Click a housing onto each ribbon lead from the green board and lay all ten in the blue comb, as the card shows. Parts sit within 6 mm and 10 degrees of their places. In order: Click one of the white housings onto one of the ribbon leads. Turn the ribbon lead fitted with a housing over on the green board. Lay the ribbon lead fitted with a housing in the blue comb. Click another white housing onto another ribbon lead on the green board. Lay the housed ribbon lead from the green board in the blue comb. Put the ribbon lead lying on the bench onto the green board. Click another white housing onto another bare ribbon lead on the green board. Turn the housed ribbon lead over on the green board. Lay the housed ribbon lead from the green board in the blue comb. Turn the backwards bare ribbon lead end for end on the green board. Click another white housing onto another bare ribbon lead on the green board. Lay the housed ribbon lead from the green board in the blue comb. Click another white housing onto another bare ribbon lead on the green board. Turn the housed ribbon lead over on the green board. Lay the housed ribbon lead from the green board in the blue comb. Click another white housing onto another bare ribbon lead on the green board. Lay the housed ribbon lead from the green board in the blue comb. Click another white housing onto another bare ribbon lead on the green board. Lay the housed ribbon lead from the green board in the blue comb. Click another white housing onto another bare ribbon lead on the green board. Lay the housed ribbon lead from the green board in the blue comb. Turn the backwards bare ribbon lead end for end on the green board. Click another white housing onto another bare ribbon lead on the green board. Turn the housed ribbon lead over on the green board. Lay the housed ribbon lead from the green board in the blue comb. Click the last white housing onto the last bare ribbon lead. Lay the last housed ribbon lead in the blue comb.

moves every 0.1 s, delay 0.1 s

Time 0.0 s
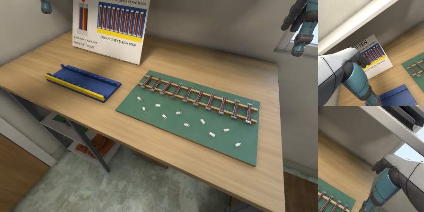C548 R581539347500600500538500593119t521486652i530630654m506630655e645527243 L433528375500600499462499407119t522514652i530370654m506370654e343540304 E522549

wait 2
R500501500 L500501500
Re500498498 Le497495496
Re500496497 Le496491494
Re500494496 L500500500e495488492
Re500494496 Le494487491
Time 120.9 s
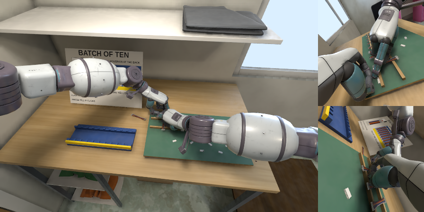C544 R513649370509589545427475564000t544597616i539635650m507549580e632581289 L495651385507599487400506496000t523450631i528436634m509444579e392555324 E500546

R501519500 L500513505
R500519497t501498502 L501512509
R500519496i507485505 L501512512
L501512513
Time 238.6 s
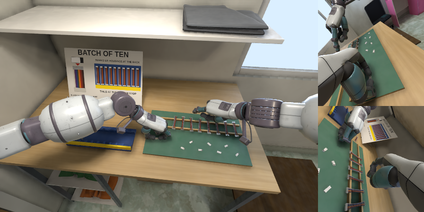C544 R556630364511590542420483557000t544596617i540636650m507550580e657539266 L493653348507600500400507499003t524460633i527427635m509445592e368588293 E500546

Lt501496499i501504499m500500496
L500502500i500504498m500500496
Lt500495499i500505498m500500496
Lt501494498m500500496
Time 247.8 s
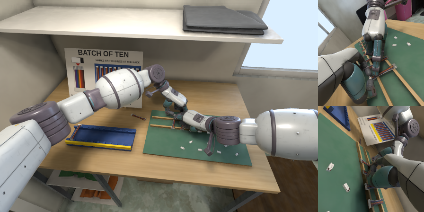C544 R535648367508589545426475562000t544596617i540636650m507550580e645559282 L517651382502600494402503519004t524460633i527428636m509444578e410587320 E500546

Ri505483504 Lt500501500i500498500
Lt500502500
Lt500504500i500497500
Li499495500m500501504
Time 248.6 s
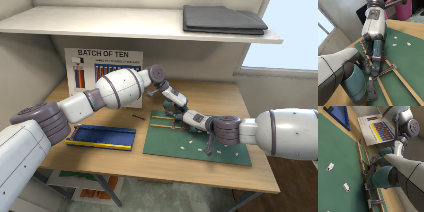C544 R534648367508589545426475562000t544596617i540636649m507550580e645559282 L517651382502600494402503519010t524463633i526421636m509445587e410587320 E500546

L500502503499499500500m499501506
L500502506498494500500e499498501
L501503511496488499500e498499500
L501503514494484498500e498501499
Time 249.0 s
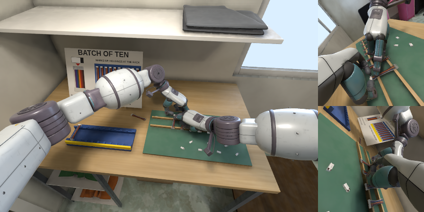C544 R534648367508589545426475562000t544596617i540636649m507550580e645559282 L517651384503600491401504511009t524463633i526421636m508446592e410586320 E500546

L501504513494485498500
L501503508496490499500
L501502504
hold
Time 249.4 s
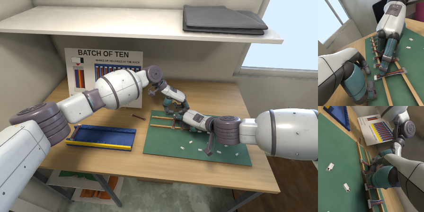C544 R534648367508589545426475562000t544596617i540636649m507550580e645559282 L518652387506599486400506496009t524463633i526421636m508446593e410587319 E500546

hold
hold
hold
Ri505483505 L500503501
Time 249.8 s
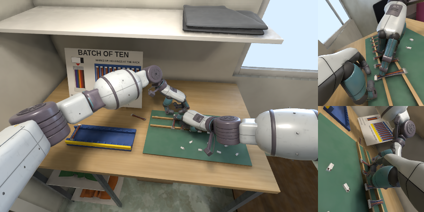C544 R534648367508589545426475562000t544596617i540636649m507550580e645559282 L518652387506599486400506496009t524463633i526421636m508446593e410587319 E500546

hold
hold
L500502502
hold
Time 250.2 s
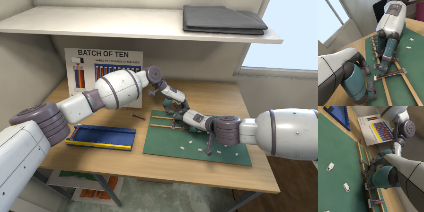C544 R535648367508589545426475562000t544596617i540636650m507550580e645559282 L518652387506599486400506496009t524463633i526421636m508446593e410587319 E500546

Ri504482505
Lt500498500i500502500
L500503502t500495500i501505500
R500516501 L500504502i501505500
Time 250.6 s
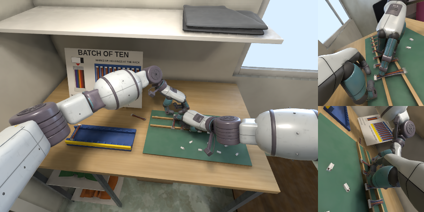C544 R534648367508589545426475562000t544596617i540636650m507550580e645559282 L518652387506599486400506496007t524461633i526423636m508446592e410587319 E500546

R500517501 L500504502i501506500
L499504502500500499500t500498500i501505500
R501518501 L499504502t500498500i501505500
L499505502t500497500i500505500
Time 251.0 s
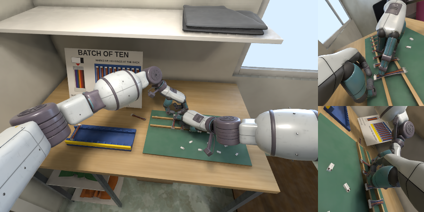C544 R534648367508589546426475562000t544596617i540636650m507550580e645560282 L518653387507599487400506496000t524458633i528429636m508446593e410588319 E500546

R501518501 Lt500496500i500505500
Ri505483504 L499503501t500496500i500504500
R501518501 Lt500496500
R500518501 Lt500496500
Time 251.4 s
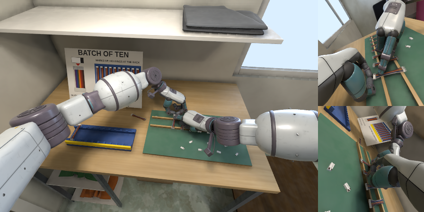C544 R534649367507589546426474562000t544596617i540637649m507550580e645560282 L517653386507599487400506496000t524453634i528434636m508446592e409588319 E500546

R500518501i506482505 Lt500495500
Lt500499499i500502499
Lt500499498i500503498m501500498
Lt500499498m501500496
hold
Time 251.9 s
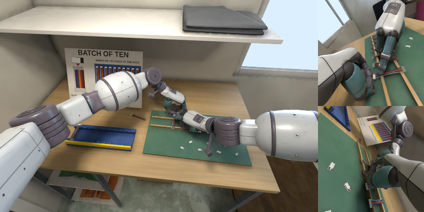C544 R534649367507588546426474562000t544596617i540637649m507550580e645560282 L517653386507599487400506496000t524452633i528435636m509446591e409588319 E500546

Ri506481505 Lm500500496
L499502502m500500497
L499503501
R500518502 L498503498m500500499
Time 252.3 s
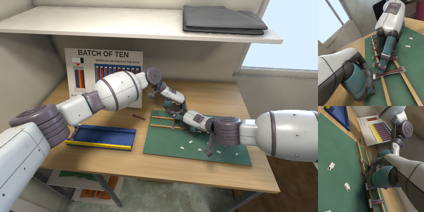C544 R534649367507588546426474562000t544596617i540637649m507550580e645560282 L517653386507599487400506496000t524452633i528435635m509446587e409588318 E500546

R501518503 L499503496m500500499
R501518504i506481505 L499503497t501498499i501503499
R501518505 L499504497t502495498i501505497m500500499
L499505496t502494497i501507496m500500497
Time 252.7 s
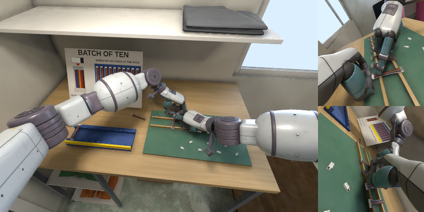C544 R534648368507588546426474561000t544596617i541636650m507550580e645560282 L517653385507599487400507496000t523451632i528435636m509446586e408589318 E500546

Lm500500496
L499504497
Lm500499497
Ri504483505 Lm500499497
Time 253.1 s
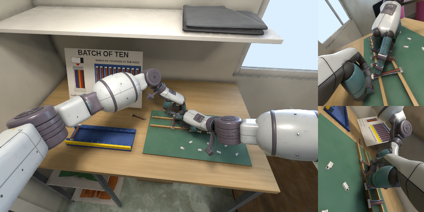C544 R534648368506589546425473561000t544596617i542636650m507550580e645560281 L517654384507599486400506496000t522450632i528435635m509446582e408589318 E500546

hold
R501519502i503483505 L500503500t503496498i501505497
R500518500 L500502504t502502500i500498499m500501505
R501518499i502482505 L501500507t502510501i499489500m499501511
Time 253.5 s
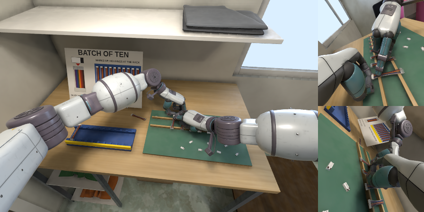C544 R534649368506589546425474561000t544596617i542636650m507550580e645560282 L517654384507599486400506496000t523450632i528435635m509445579e408589318 E500546

R501518499i502482505 L502499508t501512502i498486501m499499510
L502499507496504501500t500511502m500499508
Ri503481505 L502501504489513502500t500505500i499495500m500500503
L503503502483520503500t500502500m500500502
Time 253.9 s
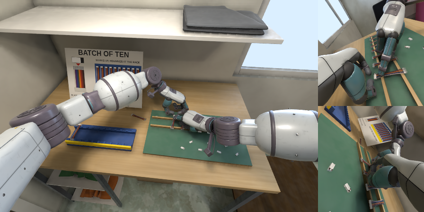C544 R534649367508589546426475562000t544596617i540637649m507550580e645560282 L518653386506598483400506500009t524462634i526422636m509445591e416588321 E500546

L502503498484518502500m500501501
Ri503480505 L501502494490510502500
R502517501 L497501493
L497501494
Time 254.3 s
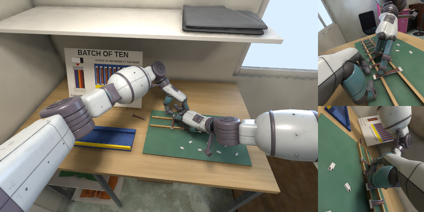C544 R534649367507589546425474561000t544596617i540638649m507550580e644560282 L517653383499594465402505518009t524463633i526421635m509446593e428586324 E500546

Ri503478506 L498502497
hold
hold
hold
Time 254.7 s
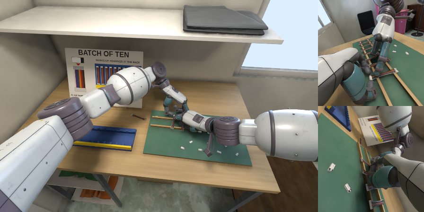C544 R534649367508589546425475562000t544596617i540637649m507550580e645560282 L517653382498594465402505518009t524463633i526421635m509446593e427586323 E500546

Ri503478507
Li500503500
Ri504477506 L500502501499501500500i500505500e500497502
Ri504478506
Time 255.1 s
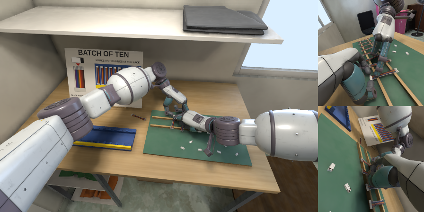C544 R534649367508589546425475562000t544596617i540637650m507550580e645560282 L517653382498594465402505519009t524463633i526422635m509446593e427586324 E500546

L500503502i500505500
Ri504478506 L500503502i500505500
Li500505500
Lt500498499i500501499
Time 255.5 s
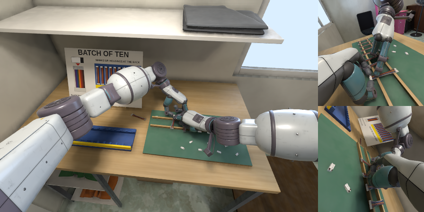C544 R534648367508589546425475562000t544596617i540637650m507550580e645560282 L517652381498594465402505519006t524463634i527428636m509446593e427585324 E500546

Lt501495498i501502498m500500497
Ri504478505 Lt501493498i501504497m500501496
L500502503t501495498i501503498
Ri504477505 L500502504500501500500t500497499i500503499m500500496
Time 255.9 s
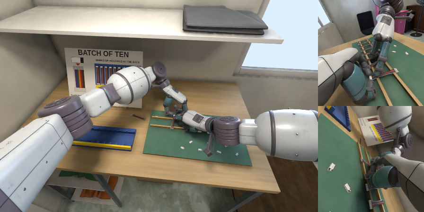C544 R534648367508589546425475562000t544596617i540637649m507550580e645560282 L517652381498594465402505519004t524461633i527428635m509446589e427585324 E500546

Lt500498500m500500496
Lm500500496
Lm500499497
Ri503477506
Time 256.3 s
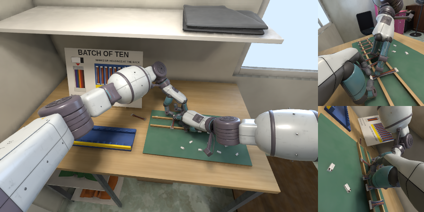C544 R534648367508589546426474562000t544596617i540637649m507550580e645560282 L517652382497594465402505520004t524461633i527427635m509447585e428585324 E500546

Lt500499499i500502499m500499500
Lt500500499i500501500m500501502
Ri503476506 Lt500501500i500499500
Lm500501501
Lt500501500i500499499
Lt500502500i500499500
Lt500504500i499496500
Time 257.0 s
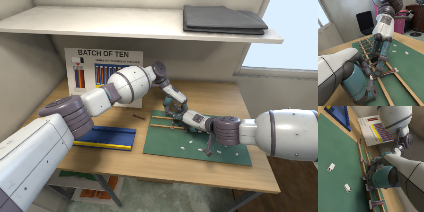C544 R534648367508589546426474562000t544596617i540637649m507550580e645560282 L517652382497594465402505520006t524463633i527426635m509447585e428585324 E500546

Lt500503500
Lt500501500m500500501
Ri503475506 Lt500498500i500498500m500500504
R502516501 Lm500499505
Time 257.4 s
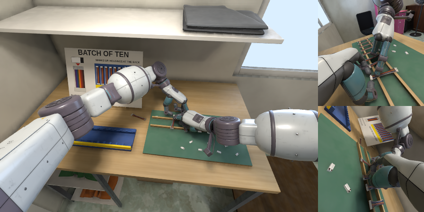C544 R534648367508589546426474562000t544596617i540637649m507550580e645560282 L517652382497594465402505520011t524465633i526422636m509447586e428585324 E500546

R501513503 Lt500498500m500499505
R499510504 L501502501
R497506506i503476506e487486522 L500500500m500500502
R496502506i502479505
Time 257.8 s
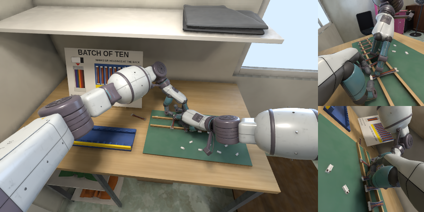C544 R533647368508589545425475562000t544596617i541632651m507550580e644558284 L517652382497594465402505520010t524463633i526421636m509446592e427585324 E500546

R495498508i501482504 Lm500500501
R496494506i500483504
R499488504i500487503
R503485501i499493501
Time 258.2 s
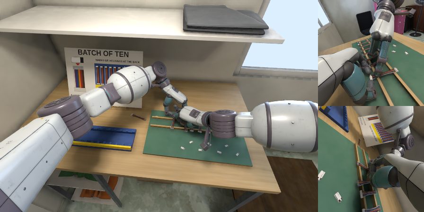C544 R531644370511590543425480563000t544596617i543616655m507550580e642554287 L517652381497594465402505520010t524463633i526421636m509446593e427585323 E500546

R507484499i500505499 L500500499
R518486496499499499500i498514497e510483489
R531485494499498499500i499514497e520480476
R532488494i497512497e520483474
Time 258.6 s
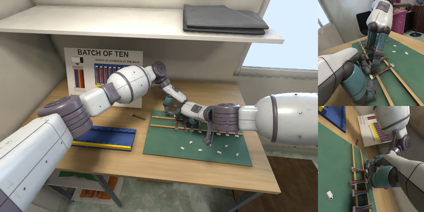C544 R536637369513590542424482562000t544596617i542623654m507550580e647547282 L517652381498594465402505520010t524463633i526421636m509446593e427585323 E500546

R519494496i498511496e511491485
Re503497496
hold
R499501501500500500500
